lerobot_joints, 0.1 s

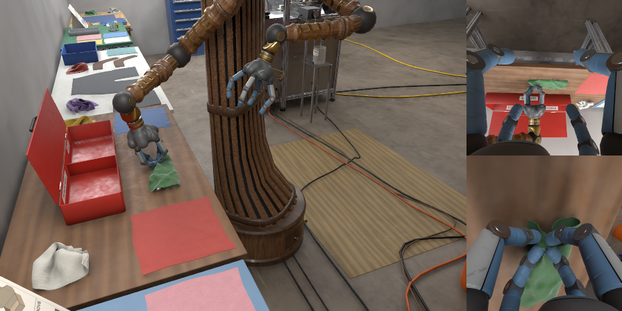R joints -2 -49 80 93 60 -95 -87, -156 -640 868, 18 22 -96, 97 11 20, 16, tips 0 -21 173, 15 0 171, 0 15 171, -14 0 170. L joints -19 68 -99 112 63 -62 -39, 121 -369 1070, -29 -38 -88, 94 6 -33, 129, tips 0 75 179, 74 0 179, 0 -74 179, -74 0 179. Torso joints 532. Base. Camera 715 -1546 1599, -42 75 -51, 88 47 -3
{"right_j1.pos": -1.8, "right_j2.pos": -48.7, "right_j3.pos": 80.1, "right_j4.pos": 92.8, "right_j5.pos": 60.4, "right_j6.pos": -95.2, "right_j7.pos": -87.0, "right_grip.pos": 8, "right_thumb_x.pos": 0.0, "right_thumb_y.pos": -20.7, "right_thumb_z.pos": 172.7, "right_index_x.pos": 15.4, "right_index_y.pos": -0.2, "right_index_z.pos": 171.0, "right_middle_x.pos": 0.3, "right_middle_y.pos": 15.4, "right_middle_z.pos": 170.5, "right_ring_x.pos": -14.5, "right_ring_y.pos": -0.2, "right_ring_z.pos": 170.4, "left_j1.pos": -19.0, "left_j2.pos": 67.7, "left_j3.pos": -99.1, "left_j4.pos": 112.3, "left_j5.pos": 62.9, "left_j6.pos": -62.3, "left_j7.pos": -39.0, "left_grip.pos": 66, "left_thumb_x.pos": 0.0, "left_thumb_y.pos": 74.8, "left_thumb_z.pos": 178.8, "left_index_x.pos": 74.3, "left_index_y.pos": -0.1, "left_index_z.pos": 179.1, "left_middle_x.pos": -0.1, "left_middle_y.pos": -74.2, "left_middle_z.pos": 179.1, "left_ring_x.pos": -74.2, "left_ring_y.pos": 0.1, "left_ring_z.pos": 178.9, "t1.pos": 531.6, "forward.pos": 0.0, "left.pos": 0.0, "turn_left.pos": 0.0}

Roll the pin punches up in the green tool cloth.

{"right_j1.pos": -0.6, "right_j2.pos": -48.1, "right_j3.pos": 79.7, "right_j4.pos": 94.3, "right_j5.pos": 58.2, "right_j6.pos": -94.7, "right_j7.pos": -86.6, "right_grip.pos": 5, "right_thumb_x.pos": 0.0, "right_thumb_y.pos": -18.3, "right_thumb_z.pos": 172.8, "right_index_x.pos": 11.9, "right_index_y.pos": -0.1, "right_index_z.pos": 170.2, "right_middle_x.pos": 0.1, "right_middle_y.pos": 12.2, "right_middle_z.pos": 170.4, "right_ring_x.pos": -11.0, "right_ring_y.pos": -0.3, "right_ring_z.pos": 169.9, "left_j1.pos": -19.0, "left_j2.pos": 67.7, "left_j3.pos": -99.1, "left_j4.pos": 112.3, "left_j5.pos": 62.9, "left_j6.pos": -62.3, "left_j7.pos": -39.0, "left_grip.pos": 67, "left_thumb_x.pos": 0.0, "left_thumb_y.pos": 75.0, "left_thumb_z.pos": 178.8, "left_index_x.pos": 74.6, "left_index_y.pos": -0.1, "left_index_z.pos": 179.1, "left_middle_x.pos": -0.1, "left_middle_y.pos": -73.7, "left_middle_z.pos": 179.1, "left_ring_x.pos": -73.7, "left_ring_y.pos": 0.1, "left_ring_z.pos": 178.9, "t1.pos": 531.7, "forward.pos": 0.0, "left.pos": 0.1, "turn_left.pos": 0.0}
